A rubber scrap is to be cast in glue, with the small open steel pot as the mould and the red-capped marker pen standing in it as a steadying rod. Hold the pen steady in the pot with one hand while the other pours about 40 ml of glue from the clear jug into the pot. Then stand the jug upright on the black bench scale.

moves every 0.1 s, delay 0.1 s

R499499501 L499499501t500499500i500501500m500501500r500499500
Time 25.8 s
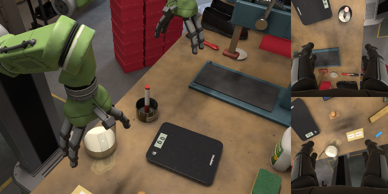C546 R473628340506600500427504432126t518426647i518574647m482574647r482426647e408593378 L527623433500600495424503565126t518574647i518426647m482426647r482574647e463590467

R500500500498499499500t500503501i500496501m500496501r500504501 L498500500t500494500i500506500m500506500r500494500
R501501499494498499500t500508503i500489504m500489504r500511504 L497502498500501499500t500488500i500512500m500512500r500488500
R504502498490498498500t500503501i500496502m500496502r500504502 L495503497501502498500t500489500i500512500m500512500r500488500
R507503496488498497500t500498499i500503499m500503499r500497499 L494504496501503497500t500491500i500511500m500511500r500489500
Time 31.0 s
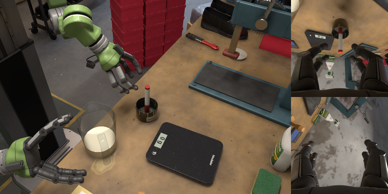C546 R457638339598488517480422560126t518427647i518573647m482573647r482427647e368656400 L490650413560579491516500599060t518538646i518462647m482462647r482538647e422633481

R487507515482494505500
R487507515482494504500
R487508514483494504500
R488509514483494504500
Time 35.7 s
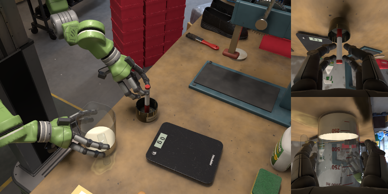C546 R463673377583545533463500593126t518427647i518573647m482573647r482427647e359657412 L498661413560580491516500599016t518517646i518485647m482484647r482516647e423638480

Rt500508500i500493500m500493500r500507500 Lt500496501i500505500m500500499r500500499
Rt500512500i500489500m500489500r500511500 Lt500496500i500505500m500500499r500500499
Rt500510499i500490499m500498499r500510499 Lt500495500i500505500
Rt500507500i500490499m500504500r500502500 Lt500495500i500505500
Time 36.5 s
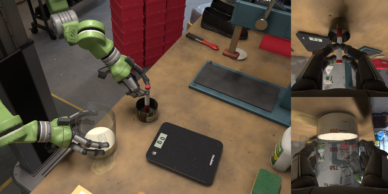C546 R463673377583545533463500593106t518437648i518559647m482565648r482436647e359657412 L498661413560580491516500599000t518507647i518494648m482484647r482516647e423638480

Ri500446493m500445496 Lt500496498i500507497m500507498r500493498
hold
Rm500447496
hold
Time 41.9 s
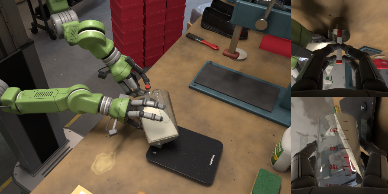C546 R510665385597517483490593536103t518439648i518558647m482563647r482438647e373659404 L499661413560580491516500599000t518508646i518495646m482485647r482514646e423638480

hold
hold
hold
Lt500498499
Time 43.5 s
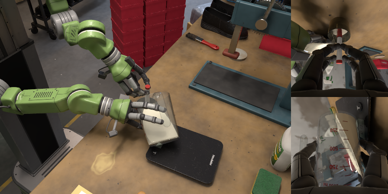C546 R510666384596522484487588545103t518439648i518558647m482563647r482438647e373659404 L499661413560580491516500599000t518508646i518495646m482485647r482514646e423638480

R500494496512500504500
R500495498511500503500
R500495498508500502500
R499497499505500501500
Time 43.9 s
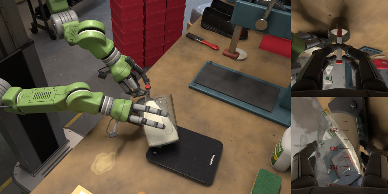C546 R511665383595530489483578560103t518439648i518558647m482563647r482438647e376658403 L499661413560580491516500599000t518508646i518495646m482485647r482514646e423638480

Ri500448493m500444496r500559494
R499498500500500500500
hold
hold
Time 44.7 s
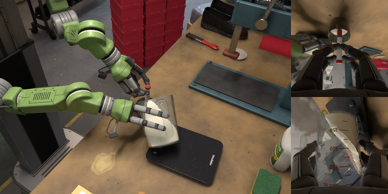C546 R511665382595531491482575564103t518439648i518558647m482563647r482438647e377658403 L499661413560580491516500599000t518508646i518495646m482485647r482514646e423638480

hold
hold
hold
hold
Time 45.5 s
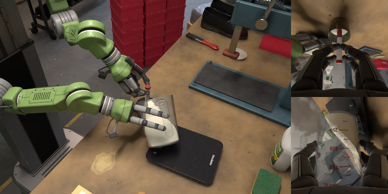C546 R511665382595531491482575564103t518439648i518558647m482563647r482438647e377658403 L499661413560580491516500599000t518508646i518495646m482485647r482514646e423638480

R500497497504500501500 Lt500516502i500483502m500490501r500510501
R501495494507500502500m500443495r500559493 Lt500533502i500463502m500474501r500527501
R503495491510500503500 Lt500536500i500458500m500468500r500532500
R505493489513500504500 Lt500525499
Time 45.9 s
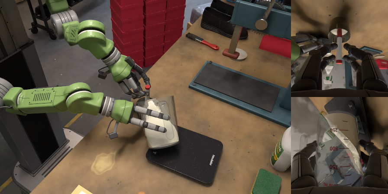C546 R511664381594534493480570568103t518439648i518558647m482563647r482438647e378658402 L498661413560580491516500599027t518524648i518481648m482476648r482524648e423638480

R507493487515500504500 Li500485498
R509490487516500504500 Li500495499
R511491488516500505500
R514490489517501506500
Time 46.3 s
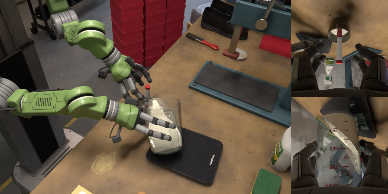C546 R515662376592540501476552582103t519439648i518558647m482563647r482438647e386656398 L499661413560580491516500599081t518549647i518451647m482453647r482547647e423638480

R515490489517501506500 Lt500499500i500501500
R516490490516500505500 L496496501
R517490491516500505500 L493492502
R516490491515500504500 L490487502
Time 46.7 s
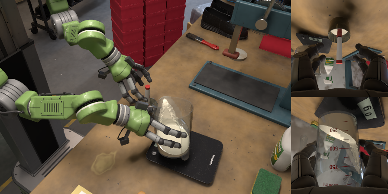C546 R521659371588546512473528592103t519439648i518558647m482562647r482438647e397651392 L498661413560580491516500599081t518548647i518452647m482452647r482548647e423638481

R516491492514500504500 L487484502
R521497494511501503500 L485479503
R525503496509501502500 L484476503
R520513499505500502500 L487476503
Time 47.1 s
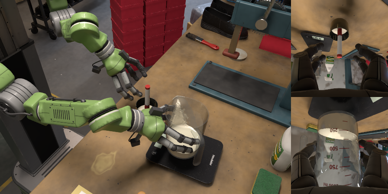C546 R530656368585548521473506596103t519439648i518558647m482562647r482438647e408644386 L493654414560579490516500599080t518548647i518452647m482452647r482548647e422636482

R512518500502500501500 L490478502
R504521500 L492481502500500500500
R499518500 L494483502
R498513501 L495487501
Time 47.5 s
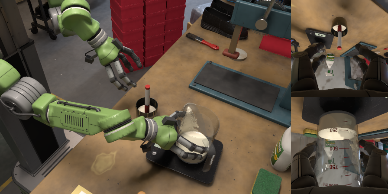C546 R537664367584548524472500596103t519439648i518558647m482562647r482438647e413641384 L489645415560579490516500599080t518548647i518452647m482452647r482548647e421632481

R498509501 L496491501
R498504501
L499498501
L499499501
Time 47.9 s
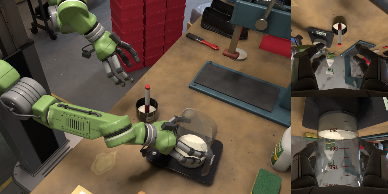C546 R536669367584548524473501596103t519439648i518558647m482562647r482438647e413642384 L488641415560579490516500599080t518548647i518452647m482452647r482548647e422630481

hold
hold
hold
hold
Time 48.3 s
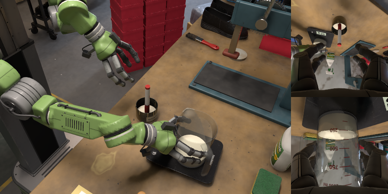C546 R536669367584548524473501596103t518439648i518558647m482562647r482438647e413642384 L488641415560579490516500599080t518548647i518452647m482452647r482548647e422630481

hold
R499500500t500529501i500454495m500448497r500555495
Rt500513502i500479501m500476503r500525503
R499500501500500500500t500499500i500500501m500500501r500500501
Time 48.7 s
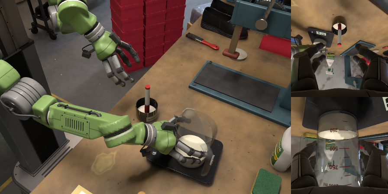C546 R536669367584548524473501596103t518439648i518558647m482562647r482438647e413641384 L488641415560579490516500599080t518548647i518452647m482452647r482548647e422630481

Ri500501500m500501500r500499500
Rt500499500i500502500m500501500
Rt500499500i500502500m500500501r500500501
Rt500497500i500503500m500502501r500498501
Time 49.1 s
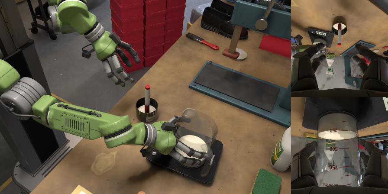C546 R536669367584548524473500596108t518436648i518561647m482566647r482434646e413641384 L488641415560579490516500599080t518548647i518452647m482452647r482548647e422630481

Rt500490499i500511500m500507500r500492501
Ri500511499m500508499r500492500
Rm500505499r500494499
Ri500503500m500501500r500498500
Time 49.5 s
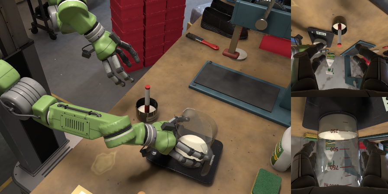C546 R536669367584548524473500596126t518427647i518571647m482573647r482425646e413642384 L488641415560579490516500599080t518548647i518452647m482452647r482548647e422630481

Ri500502500
Rr500501501
hold
Rr500503501
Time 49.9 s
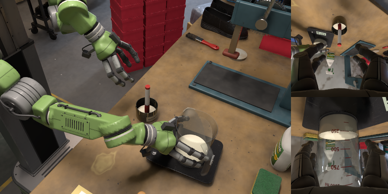C546 R536669367584548524473500596126t518426647i518574647m482574647r482422646e413641384 L488641415560579490516500599080t518548647i518452647m482452647r482548647e422630481

Rr500503501
R499499501r500503500
Rr500502500
R498499500
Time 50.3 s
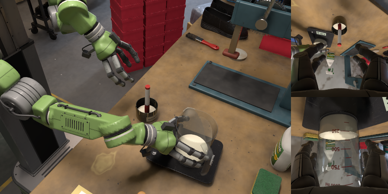C546 R536669367584548524473500596126t518426647i518574647m482574647r482426647e413642384 L488641415560579490516500599080t518548647i518452647m482452647r482548647e422630481

R496497499
R494496499r500499500
R490494498
R485491497
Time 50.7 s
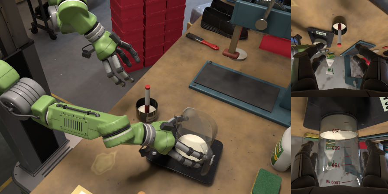C546 R535668367584548524473500596126t518426647i518574647m482574647r482426647e412642384 L488641415560579490516500599080t518548647i518452647m482452647r482548647e422630481

R480487495
R476485494
R475482493
R477481494
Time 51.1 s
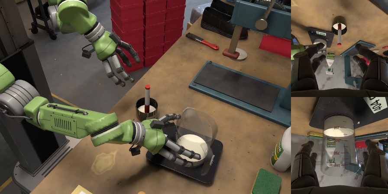C546 R527664364584548523473501596126t518426647i518574647m482574647r482426647e406645384 L488641415560579490516500599080t518548647i518452647m482452647r482548647e422630481

R481481495
R485482497
R488483497
R489486498
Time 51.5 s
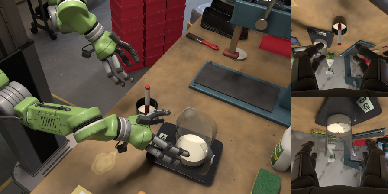C546 R519656362584548523473501596126t518426647i518574647m482574647r482426647e402646384 L488641415560579490516500599080t518548647i518452647m482452647r482548647e422630481

R492488499
R493492499
R496494499
hold
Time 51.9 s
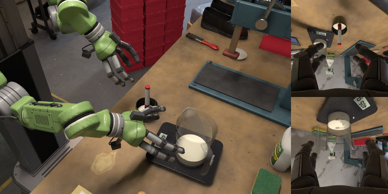C546 R516651361584548524473501596126t518426647i518574647m482574647r482426647e400646384 L488641415560579490516500599080t518548647i518452647m482452647r482548647e422630481

hold
hold
hold
hold
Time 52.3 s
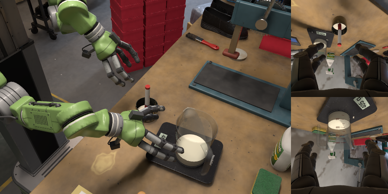C546 R515651361584548524473500596126t518426647i518574647m482574647r482426647e400646384 L488641415560579490516500599080t518548647i518452647m482452647r482548647e422630481

hold
hold
hold
hold
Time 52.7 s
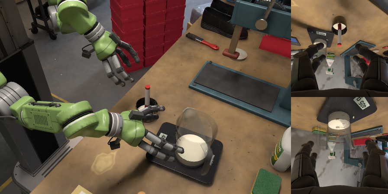C546 R515651361584548524473500596126t518426647i518574647m482574647r482426647e400646384 L488641415560579490516500599080t518548647i518452647m482452647r482548647e422630481

hold
hold
hold
hold
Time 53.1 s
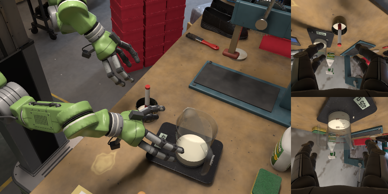C546 R515651361584548524473500596126t518426647i518574647m482574647r482426647e400646384 L488641415560579490516500599080t518548647i518452647m482452647r482548647e422630481

hold
hold
hold
hold
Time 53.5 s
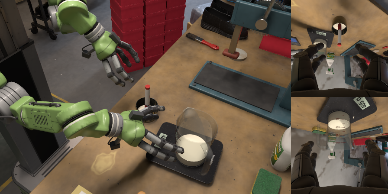C546 R515651361584548524473500596126t518426647i518574647m482574647r482426647e400646384 L488641415560579490516500599080t518548647i518452647m482452647r482548647e422630481

hold
hold
hold
hold
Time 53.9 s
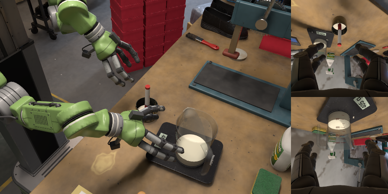C546 R515651361584548524473500596126t518426647i518574647m482574647r482426647e400646384 L488641415560579490516500599080t518548647i518452647m482452647r482548647e422630481

hold
hold
hold
hold
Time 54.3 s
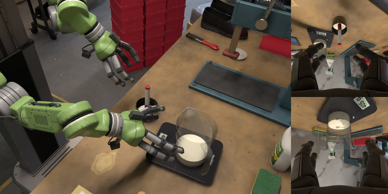C546 R515651361584548524473500596126t518426647i518574647m482574647r482426647e400646384 L488641415560579490516500599080t518548647i518452647m482452647r482548647e422630481

hold
hold
hold
hold
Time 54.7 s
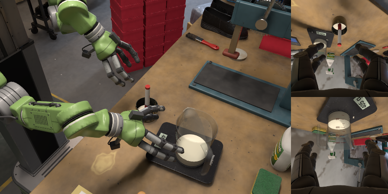C546 R515651361584548524473500596126t518426647i518574647m482574647r482426647e400646384 L488641415560579490516500599080t518548647i518452647m482452647r482548647e422630481

hold
hold
hold
hold
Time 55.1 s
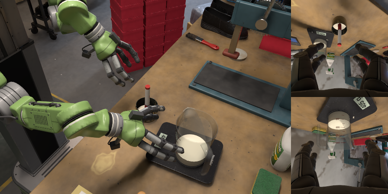C546 R515651361584548524473500596126t518426647i518574647m482574647r482426647e400646384 L488641415560579490516500599080t518548647i518452647m482452647r482548647e422630481

hold
hold
hold
hold
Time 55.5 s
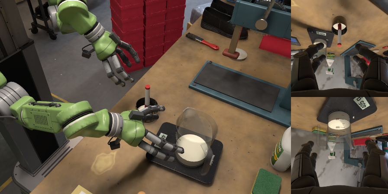C546 R515651361584548524473500596126t518426647i518574647m482574647r482426647e400646384 L488641415560579490516500599080t518548647i518452647m482452647r482548647e422630481

hold
hold
hold
hold
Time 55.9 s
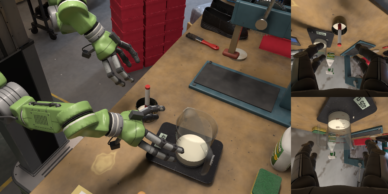C546 R515651361584548524473500596126t518426647i518574647m482574647r482426647e400646384 L488641415560579490516500599080t518548647i518452647m482452647r482548647e422630481

hold
hold
hold
hold
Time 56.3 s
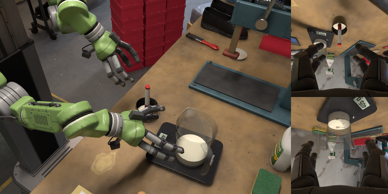C546 R515651361584548524473500596126t518426647i518574647m482574647r482426647e400646384 L488641415560579490516500599080t518548647i518452647m482452647r482548647e422630481

hold
hold
hold
hold
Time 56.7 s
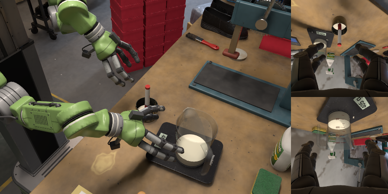C546 R515651361584548524473500596126t518426647i518574647m482574647r482426647e400646384 L488641415560579490516500599080t518548647i518452647m482452647r482548647e422630481

hold
hold
hold
hold
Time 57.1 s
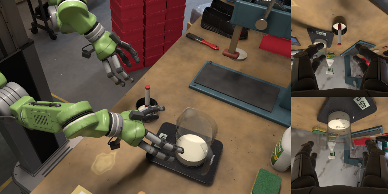C546 R515651361584548524473500596126t518426647i518574647m482574647r482426647e400646384 L488641415560579490516500599080t518548647i518452647m482452647r482548647e422630481

hold
hold
hold
hold
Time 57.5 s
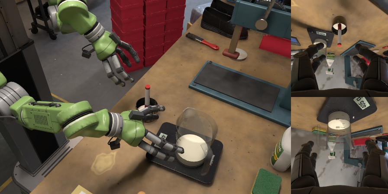C546 R515651361584548524473500596126t518426647i518574647m482574647r482426647e400646384 L488641415560579490516500599080t518548647i518452647m482452647r482548647e422630481

hold
hold
hold
hold
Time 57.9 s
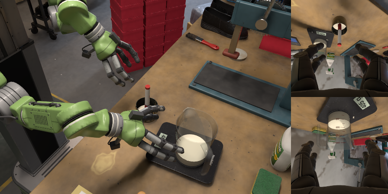C546 R515651361584548524473500596126t518426647i518574647m482574647r482426647e400646384 L488641415560579490516500599080t518548647i518452647m482452647r482548647e422630481

hold
hold
hold
hold
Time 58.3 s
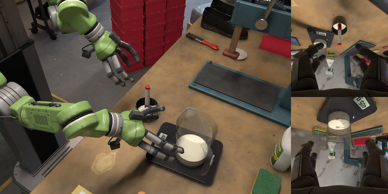C546 R515651361584548524473500596126t518426647i518574647m482574647r482426647e400646384 L488641415560579490516500599080t518548647i518452647m482452647r482548647e422630481

hold
hold
hold
hold
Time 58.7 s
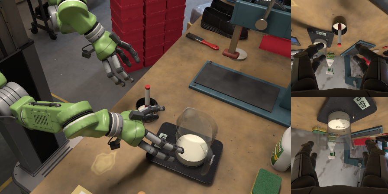C546 R515651361584548524473500596126t518426647i518574647m482574647r482426647e400646384 L488641415560579490516500599080t518548647i518452647m482452647r482548647e422630481

hold
hold
hold
hold
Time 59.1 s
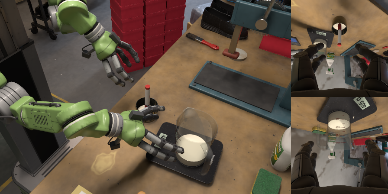C546 R515651361584548524473500596126t518426647i518574647m482574647r482426647e400646384 L488641415560579490516500599080t518548647i518452647m482452647r482548647e422630481

hold
hold
